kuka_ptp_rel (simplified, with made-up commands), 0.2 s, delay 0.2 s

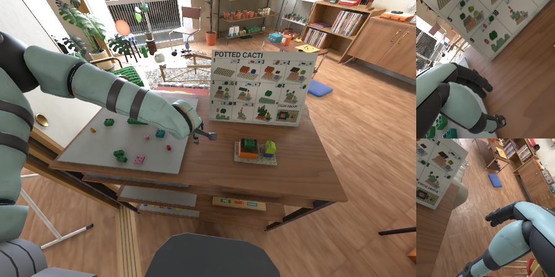R joints 112 97 -66 107 -132 123 -164, 448 -368 377, -8 4 -100, 90 -42 -9, 81, tips 13 -10 103, 18 89 104, 3 90 105. L joints 111 54 -106 123 75 -77 129, 478 93 95, 1 -1 -100, -100 -1 -1, 38, tips 13 -14 104, 20 -65 105, 5 -65 105. Torso joints 231. Base. Head 7 43. Camera 148 9 499, 62 9 -78, 12 -99 -2

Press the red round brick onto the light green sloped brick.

L: PTP_REL {A1 -2.27, A2 7.67, A3 -0.99, A4 2.28, A5 -3.85, A6 3.09, A7 -4.96}
L: GRIP(38.8)
